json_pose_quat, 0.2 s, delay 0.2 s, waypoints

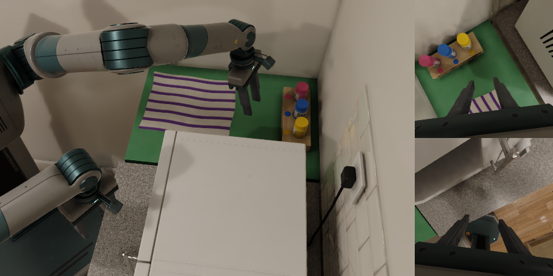R 534 96 1073, -6 -1 -100, 8 -100 0, 78. L 524 661 1053, 21 9 -97, 32 -95 -2, 51. Base. Camera 1055 -33 2091, -42 40 -82, 68 73 1
{"right": {"position": [0.534, 0.096, 1.073], "rotation": [0.004, 0.999, 0.038, -0.030], "gripper": 0.078}, "left": {"position": [0.524, 0.661, 1.053], "rotation": [0.029, -0.981, -0.159, -0.112], "gripper": 0.051}, "base": [0.000, 0.000, 0.000]}

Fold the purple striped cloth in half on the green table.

{"right": {"position": [0.489, 0.137, 1.045], "rotation": [0.002, 0.999, 0.035, -0.030], "gripper": 0.063}, "left": {"position": [0.466, 0.551, 1.033], "rotation": [0.012, -0.992, -0.125, -0.033], "gripper": 0.048}, "base": [0.000, 0.000, -0.001]}
